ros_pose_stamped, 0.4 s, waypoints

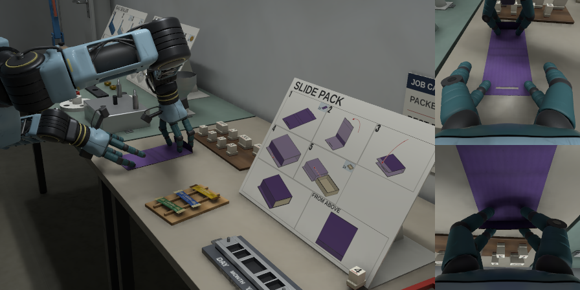R 550 -236 802, 20 -9 -98, 42 91 0, 41, tips 18 -28 131, 19 29 131, -19 29 132, -19 -29 132. L 400 -167 809, 78 -35 -53, -41 -91 0, 112, tips 19 66 131, 19 -66 131, -19 -39 132, -19 39 132. Base. Camera -555 -1027 1337, 80 48 -37, 51 -86 0
right_pose: {position: {x: 0.5504, y: -0.2364, z: 0.8023}, orientation: {x: 0.215, y: 0.970, z: -0.023, w: 0.108}}
right_gripper: {position: 0.0406}
right_thumb: {thumb_x: 0.0185, thumb_y: -0.0283, thumb_z: 0.1310}
right_index: {index_x: 0.0186, index_y: 0.0285, index_z: 0.1309}
right_middle: {middle_x: -0.0186, middle_y: 0.0288, middle_z: 0.1318}
right_ring: {ring_x: -0.0186, ring_y: -0.0287, ring_z: 0.1322}
left_pose: {position: {x: 0.4000, y: -0.1672, z: 0.8094}, orientation: {x: 0.854, y: -0.183, z: 0.476, w: 0.101}}
left_gripper: {position: 0.1117}
left_thumb: {thumb_x: 0.0186, thumb_y: 0.0661, thumb_z: 0.1310}
left_index: {index_x: 0.0186, index_y: -0.0661, index_z: 0.1310}
left_middle: {middle_x: -0.0186, middle_y: -0.0387, middle_z: 0.1321}
left_ring: {ring_x: -0.0186, ring_y: 0.0391, ring_z: 0.1315}
base: {forward: 0.0000, left: 0.0000, turn_left: 0.000}

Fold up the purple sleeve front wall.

right_pose: {position: {x: 0.5351, y: -0.2295, z: 0.7991}, orientation: {x: 0.215, y: 0.975, z: -0.013, w: 0.049}}
right_gripper: {position: 0.0409}
right_thumb: {thumb_x: 0.0186, thumb_y: -0.0282, thumb_z: 0.1311}
right_index: {index_x: 0.0186, index_y: 0.0283, index_z: 0.1314}
right_middle: {middle_x: -0.0186, middle_y: 0.0278, middle_z: 0.1298}
right_ring: {ring_x: -0.0186, ring_y: -0.0278, ring_z: 0.1279}
left_pose: {position: {x: 0.4028, y: -0.1673, z: 0.8009}, orientation: {x: 0.856, y: -0.183, z: 0.474, w: 0.099}}
left_middle: {middle_x: -0.0186, middle_y: -0.0369, middle_z: 0.1322}
left_ring: {ring_x: -0.0186, ring_y: 0.0397, ring_z: 0.1321}
base: {forward: 0.0001, left: -0.0001, turn_left: 0.000}
